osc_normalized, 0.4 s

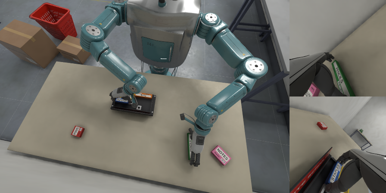R 525 -104 39, -1 0 -100, 13 -99 0, 72, tips 15 3 124, 21 91 126, 4 91 125. L 653 316 16, 1 0 -100, -97 -23 -1, 96, tips 15 33 110, 21 -127 110, 4 -127 112. Base. Camera 768 136 745, -39 -16 -91, -30 95 -4

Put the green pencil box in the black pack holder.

[0.000, 0.000, -0.006, 0.000, 0.000, 0.000, -0.56, 0.002, -0.067, -0.003, 0.005, 0.039, -0.006, 0.000, 0.038, 0.001, -0.001, 0.000, -0.006, 0.000, 0.000, 0.000, -1.00, 0.001, -0.075, 0.055, -0.001, 0.078, 0.060, 0.000, 0.075, 0.058, 0.000, 0.000, 0.000]
